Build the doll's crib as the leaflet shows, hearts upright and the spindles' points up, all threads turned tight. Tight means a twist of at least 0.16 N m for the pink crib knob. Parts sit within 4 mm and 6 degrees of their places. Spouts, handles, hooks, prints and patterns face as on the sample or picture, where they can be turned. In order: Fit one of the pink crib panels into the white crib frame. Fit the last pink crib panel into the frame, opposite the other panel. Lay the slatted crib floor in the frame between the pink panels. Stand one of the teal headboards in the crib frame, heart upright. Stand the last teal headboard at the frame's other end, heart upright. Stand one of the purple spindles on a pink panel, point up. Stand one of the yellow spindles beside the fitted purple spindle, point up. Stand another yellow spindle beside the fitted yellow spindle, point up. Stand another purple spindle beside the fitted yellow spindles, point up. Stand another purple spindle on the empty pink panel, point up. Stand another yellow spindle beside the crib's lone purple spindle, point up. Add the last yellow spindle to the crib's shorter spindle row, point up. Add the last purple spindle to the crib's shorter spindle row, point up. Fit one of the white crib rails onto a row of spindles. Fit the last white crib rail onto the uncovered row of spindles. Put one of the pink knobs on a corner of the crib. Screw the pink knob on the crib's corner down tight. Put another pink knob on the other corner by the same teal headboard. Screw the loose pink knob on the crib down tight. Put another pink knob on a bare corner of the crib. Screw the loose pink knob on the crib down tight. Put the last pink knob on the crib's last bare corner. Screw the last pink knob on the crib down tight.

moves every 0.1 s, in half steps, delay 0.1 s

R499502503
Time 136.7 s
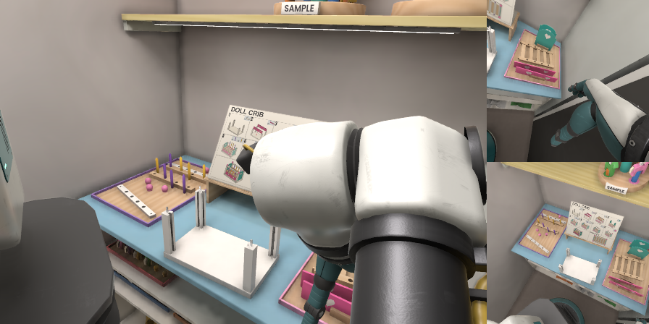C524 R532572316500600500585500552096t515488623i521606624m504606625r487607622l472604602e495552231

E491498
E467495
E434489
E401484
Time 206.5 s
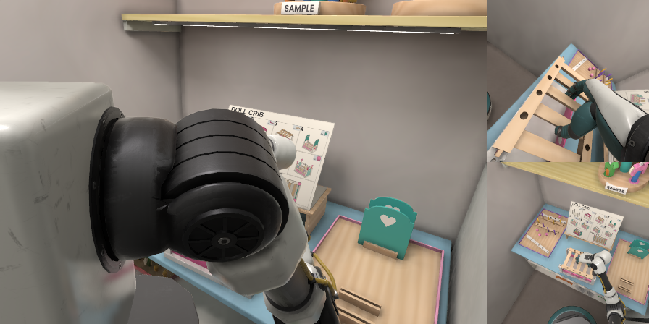C524 R494610419498600502414497552066t515505624i524586625m506586625r490543556l478542551e526599338

R497504499499500498500
R497502497
R497502497499500498500
R497504499499500498500
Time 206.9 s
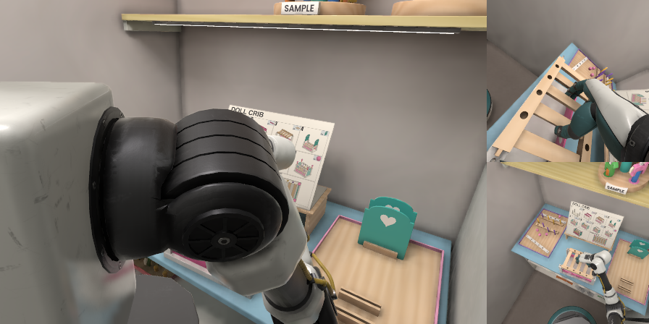C524 R494610419498600501414498552066t515505624i524586625m507586625r490543556l478542551e525599338

R496508501
R496508501499500498500
R497506499
R497502499
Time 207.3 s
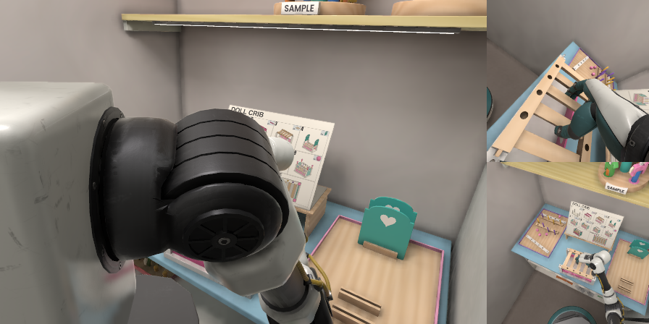C524 R494612419500600501414499551066t515505624i524586625m507586625r490543556l478542551e524600339

hold
hold
R497514499
R497530499
R497548499
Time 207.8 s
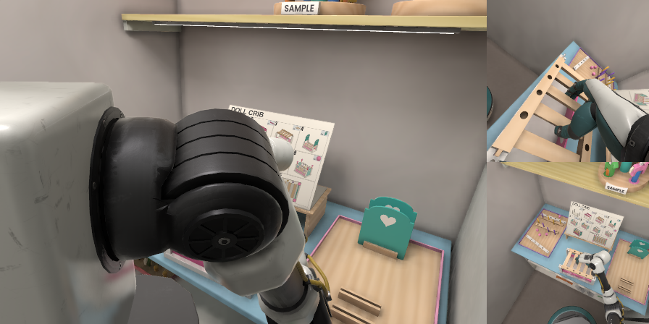C524 R494614419500600501414499551066t515505624i524586625m507586625r490543556l478542551e523601338

R497556499
R497556499
R497550499
R497536499
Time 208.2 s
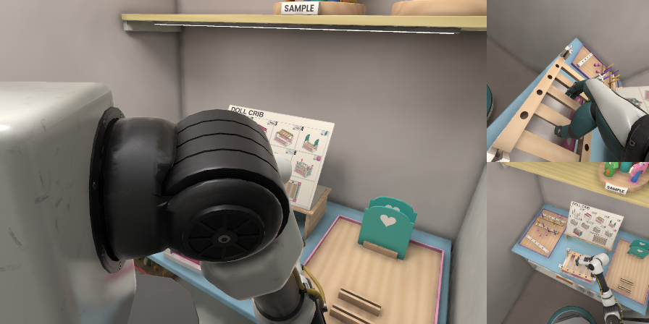C524 R494624419499600500414499551066t515505624i524586625m507586625r490543556l478542551e520603334

R497524499
hold
hold
hold
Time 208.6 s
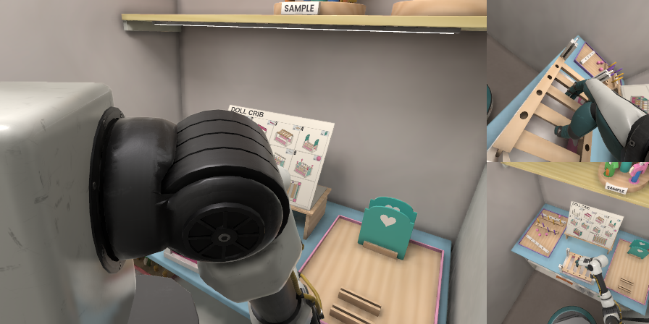C524 R494628419500600501414499551066t515505624i524586625m507586625r490543556l478542551e519604333

R499502498t501515500i500493500m499492499
Rt500499500i500499500m500499500
Rt500498500i500502500m500502500
Rt500496500i500504500m500504500
Rt500493500i500510500m500510500r500499502l500499501
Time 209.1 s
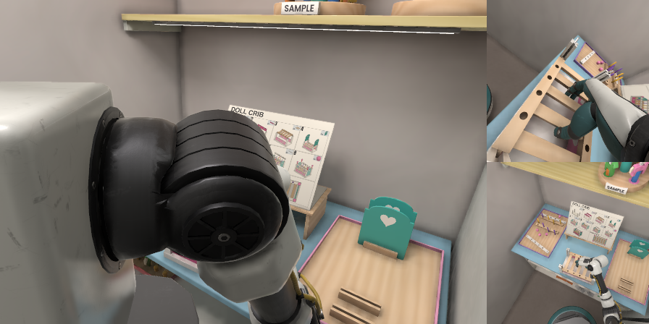C524 R494628419500600501414499551072t515502624i524588625m506588625r490543556l478542551e520604333

R498502501t500494500r500496504l501497503
Rt500497500i500505500m500505500r500499505l501498505
Rt500501500r500499503
Rr500500506
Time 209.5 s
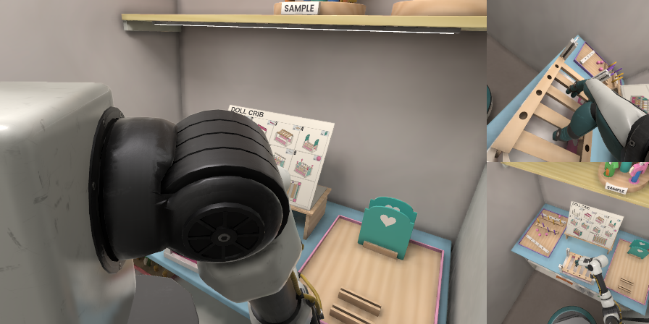C524 R494628419499600501414499552085t515496624i524596626m507596625r490541560l479539555e520604333

Rl500501503
Rr500499505
Rr500500502l500500502
R499492498l500500501
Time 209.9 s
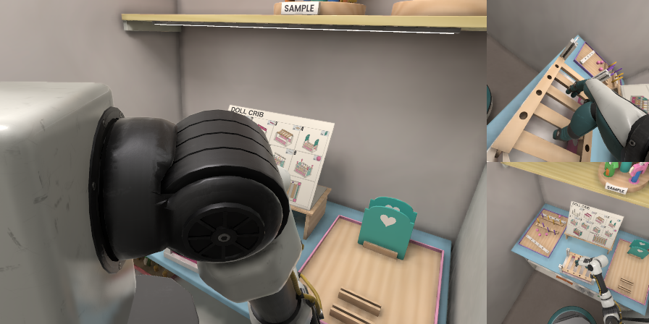C524 R494628419499600501414499552083t515498624i524596626m507596625r490540566l478540558e520604333

R499476498l500500501
R499458498
R497442499l501500501
R497438499
